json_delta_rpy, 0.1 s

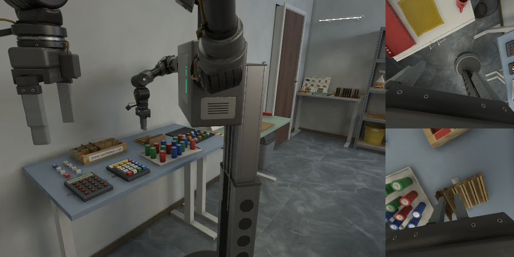R 309 -517 123, 0 0 -100, 45 -89 0, 22. L 415 480 434, 0 0 -100, 0 -100 0, 110. Base. Camera 258 890 545, -17 -94 -30, -98 18 1

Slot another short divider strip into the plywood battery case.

{"right": {"position": {"x": -16.5, "y": -6.5, "z": -5.5}, "rotation": {"roll": 0.0, "pitch": -0.2, "yaw": 3.1}}}
